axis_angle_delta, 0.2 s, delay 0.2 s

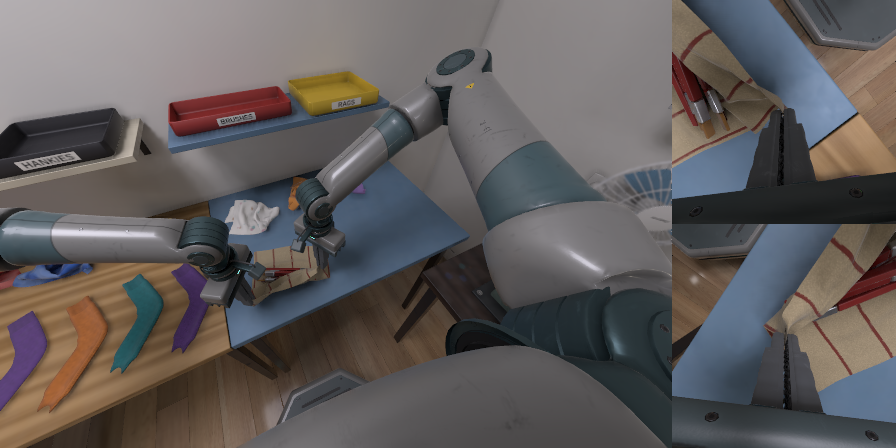R 464 -127 65, 0 -1 -100, 85 53 -1, 3. L 432 92 71, 0 0 -100, -87 50 0, 2. Base. Head -23 49. Camera 128 -30 650, 60 -25 -76, -38 -92 0

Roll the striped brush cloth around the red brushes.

right position: -0.3 -0.1 -0.1; rotation: -0.25 -0.50 0.83 0.6; gripper: 2.3
left position: 0.0 0.0 0.0; gripper: 0.0
